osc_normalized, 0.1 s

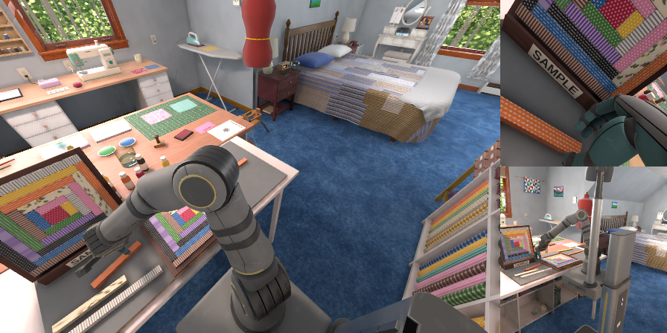R 456 188 70, -6 0 -100, 100 -6 -6, 28, tips 12 19 104, 20 60 106, 5 60 106. Base. Camera -4 99 670, 49 -52 -69, -73 -69 0

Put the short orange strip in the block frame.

[0.002, 0.060, -0.015, -0.003, -0.027, 0.107, 0.30, 0.000, 0.000, 0.000, 0.000, 0.000, 0.000, 0.000, 0.000, 0.000, 0.000, 0.000, 0.000]
